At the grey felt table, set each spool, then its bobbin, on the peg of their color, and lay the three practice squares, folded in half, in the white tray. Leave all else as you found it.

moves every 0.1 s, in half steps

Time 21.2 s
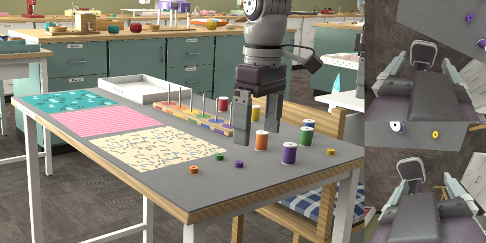C516 R603548491500600500564500577094e618426468 L538561448500600500564500577094e552441419

R500498498 L500498498
B501503498
B502510492
B504519484
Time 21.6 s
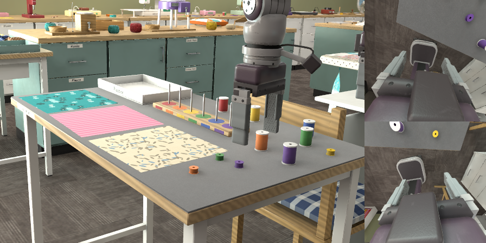C516 R603548490500600500565500576094e618426467 L537561449500600499565501576094e550441419

B507529476
B509538469
B511545462
B513552456
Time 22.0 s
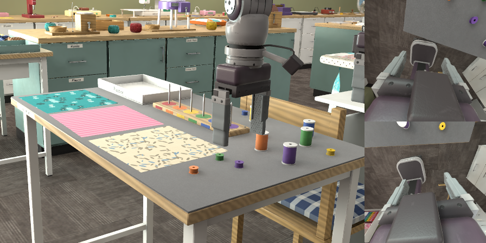C516 R599548482500600500571500570094e612426458 L530561446500600500571500570094e540441416

B515558451
B516563448
B517565446
B518567444
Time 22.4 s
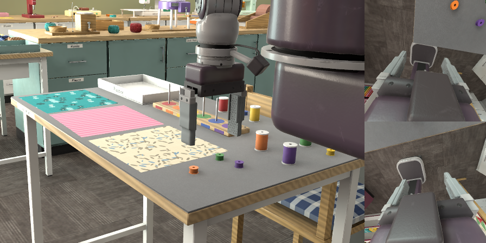C516 R590548467500600500582500557094e600426443 L515561444500600500583500556094e523441413

B518567444
B518565445
B517562448
B515558451
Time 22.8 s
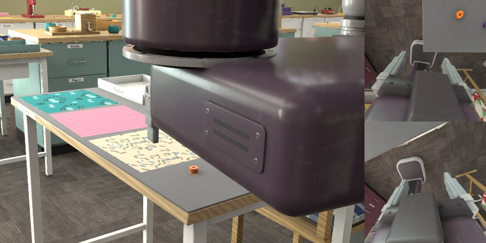C516 R579548456500600500590500543094e585426431 L501561445500600500591500542094e504441413

B513553456
B511546462
B509538468
B507529475
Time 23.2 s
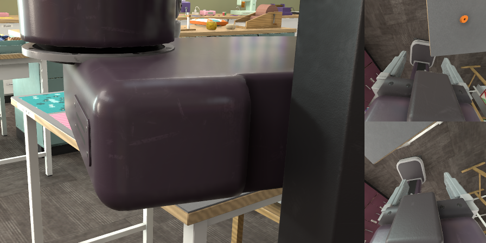C516 R570548449500600500595500532094e573426422 L492561446500600500595500532094e491441414

B505520483
B502511492
hold
hold
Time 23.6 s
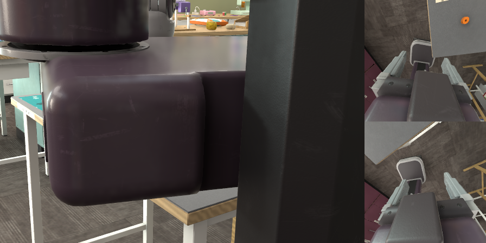C516 R569548447500600500595500530094e569426420 L490561447500600499595500530094e487441415

hold
hold
hold
hold
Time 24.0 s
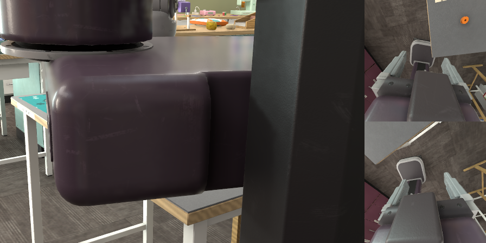C516 R569548448500600500595500530094e570426421 L491561447500600499595500530094e487441415

hold
hold
hold
B501503497
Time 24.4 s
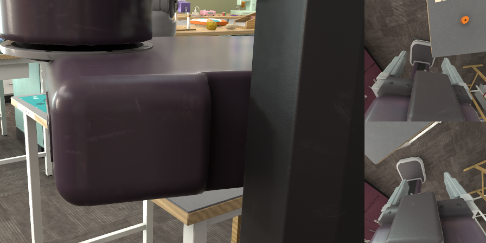C516 R569548447500600500595500530094e570426421 L491561447500600499595500530094e487441415

B502509492
B504515486
B506520481
B508526475
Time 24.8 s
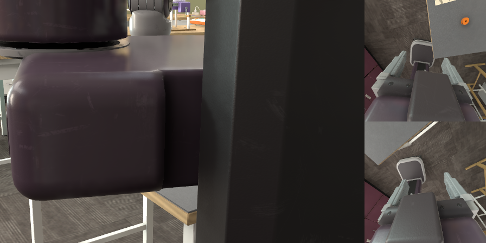C516 R566548445500600500597500526094e566426419 L488561449500600500597500526094e483441416

B509532470
B511537465
B513541460
B514546456
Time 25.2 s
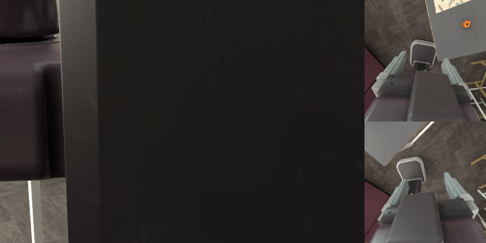C516 R560548441500600500599500517094e557426415 L483561452500600500599500517094e474441421

B515550452
B517554448
B519558445
B520562441
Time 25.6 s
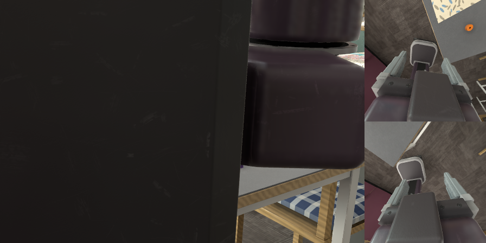C516 R548548436500600500600500499094e542426411 L474561460500600500600500499094e461441429

B520564439
B521566437
B522568435
B523569433
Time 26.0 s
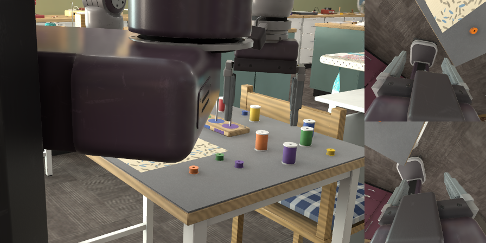C516 R535548432500600500598500483094e523426408 L466561468500600500598500482094e448441442

B524570432
B524571432
B523571432
B523570432
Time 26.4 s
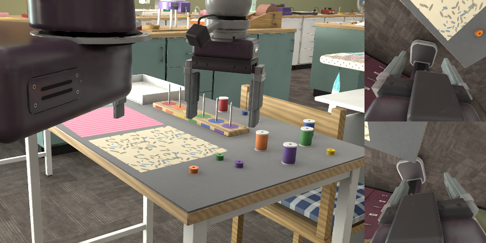C516 R518548431500600500592500460094e503426410 L458561482500600500592500460094e436441458

B523569433
B522568435
B521566437
B521563439
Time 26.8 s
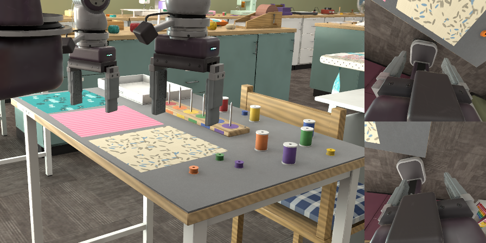C516 R503548434500600500582500443094e484426416 L454561495500600500582500443094e428441476

B520561442
B519558445
B517554448
B515550452
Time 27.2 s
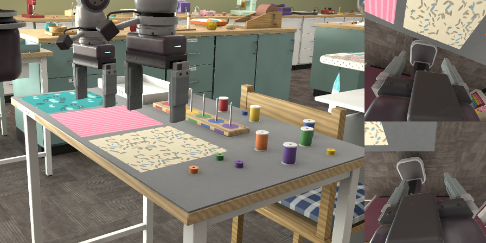C516 R491548438500600500572500431094e469426424 L453561507500600500572500431094e424441493

B514546456
B513541461
B511536466
B509531470
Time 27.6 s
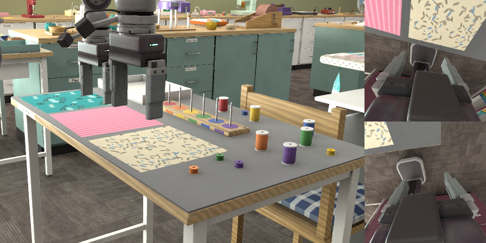C516 R483548442500600500564500423094e459426431 L453561514500600500564500423094e422441504

B507525475
B506520481
B504514487
B502508492
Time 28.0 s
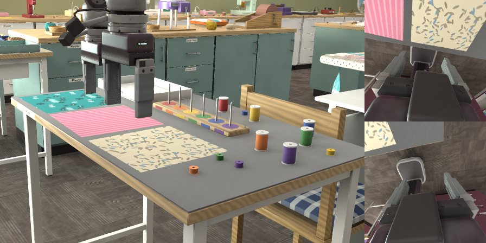C516 R480548444500600500560500420094e455426434 L454561518500600500560500420094e422441510

hold
hold
hold
hold
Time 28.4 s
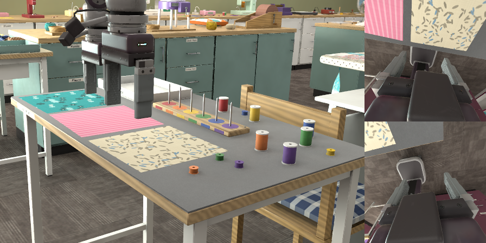C516 R480548443500600500560500420094e454426435 L454561517499600500559500420094e422441511

hold
hold
B503501500
B510504500
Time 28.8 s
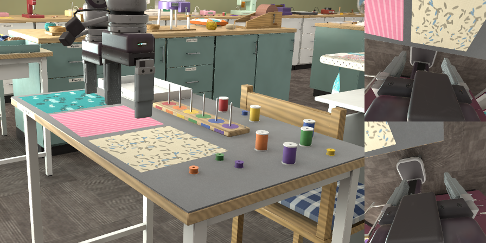C516 R480548444500600500560500420094e455426435 L454561518500600500559500420094e423441511

B520507500
B529510501
B538514501
B546517501
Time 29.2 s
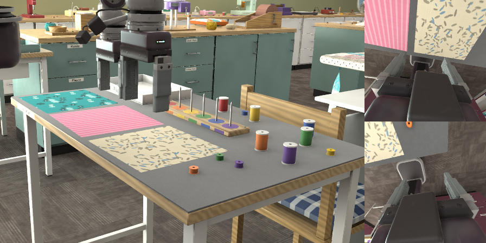C516 R488548456500600500560500420094e462426445 L462561530500600500560500420094e430441522

B552518501
B557520502
B561522502
B564523501
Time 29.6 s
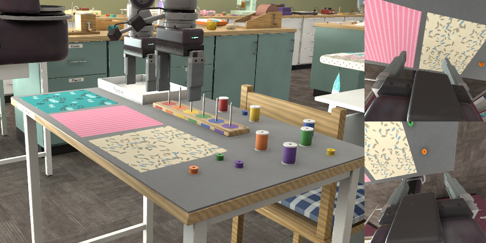C516 R501548476500600500560500420094e476426467 L475561550500600500560500420094e444441543

B565523501
B565523502
B563523502
B560522501
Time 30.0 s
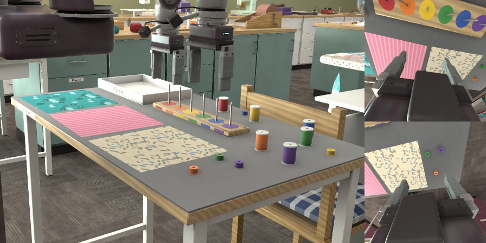C516 R520548505500600500560500420094e492426492 L493561578499600500560500420094e460441568

B555520501
B549518502
B543515501
B535512501
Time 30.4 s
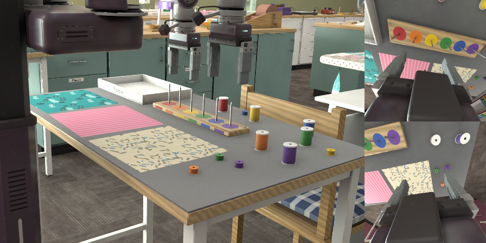C516 R531548523500600500561500421094e505426511 L505561597499600500561500420094e472441587

B526509501
B517506500
hold
hold
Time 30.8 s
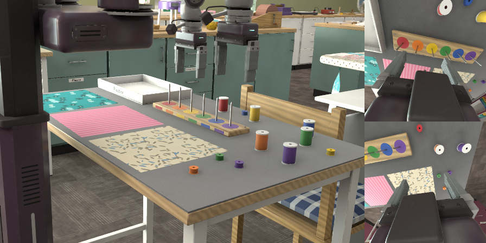C516 R535548528500600500561500421094e509426518 L508561602499600500561500420094e476441594

hold
hold
hold
hold
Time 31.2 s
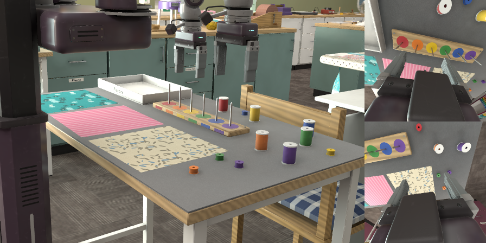C516 R535548528500600500561500421094e510426518 L508561601500600500561500420094e476441594

hold
hold
hold
hold
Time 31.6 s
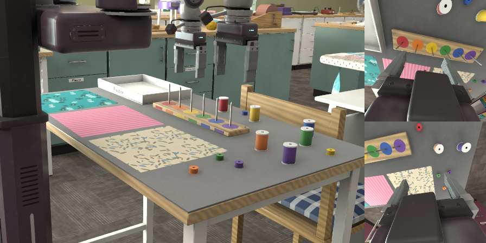C516 R535548528500600500561500421094e509426518 L508561601500600500561500420094e476441594

R506506508500500500460 L511500507500500500460
R519514517500500500460 L526500512500500500460
R533524526500500500460 L543502518500500500460
R546532533500500500480 L558502525
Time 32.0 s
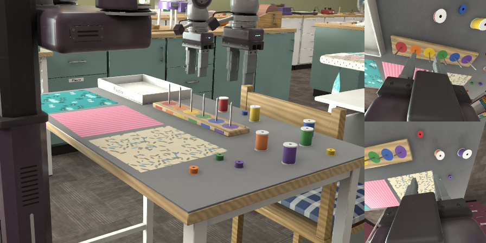C516 R540552532500600500561500421034e514430521 L515561604499600500561500420046e478444595

R553538539 L567502529500502498500
R554540541500502498500 L573504531
R552544540 L572516528
R553550539 L564530527
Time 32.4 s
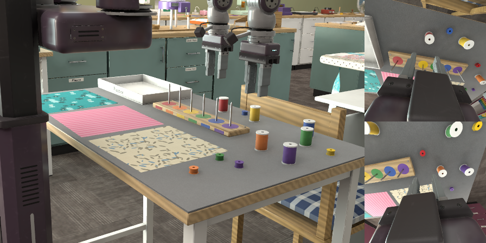C516 R552562541500600499560500420034e523440527 L531564611499600500560500420046e484454598

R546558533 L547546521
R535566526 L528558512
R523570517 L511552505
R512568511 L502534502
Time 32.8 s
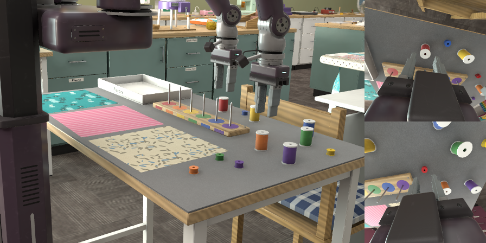C516 R560577546499600499560500420034e531455532 L537575613499600500560500420046e488468600

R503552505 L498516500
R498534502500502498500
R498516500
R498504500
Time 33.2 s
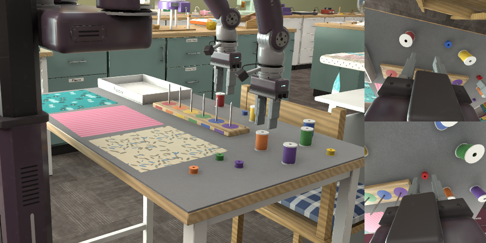C516 R560583547500600500559500420034e533462534 L537577613500600500560500420046e489470600

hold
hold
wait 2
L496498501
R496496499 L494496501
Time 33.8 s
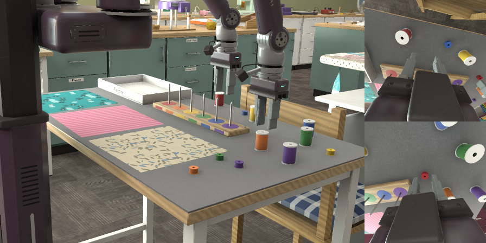C516 R560583546500600500559500420034e533462534 L536577613500600500560500420046e489469600

hold
hold
hold
R498502502 L497498512
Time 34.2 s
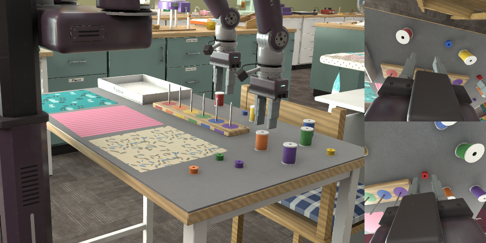C516 R560583546500600500559500420034e533462534 L536576614500600500560500420046e489469600

R498508502 L497498524
R498514502 L495500540
R498518502 L492500554
R498520502 L491500559
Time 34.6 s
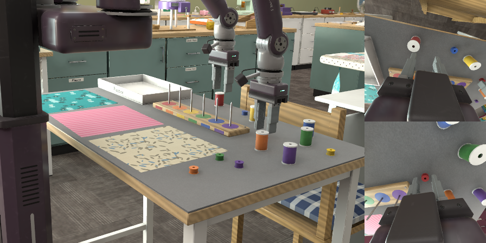C516 R560587547500600500559500420034e534465534 L535577623500600500560500420046e488471605

R498520502 L491498557
R498516502 L494498544
R496510499 L495498530
R498504500
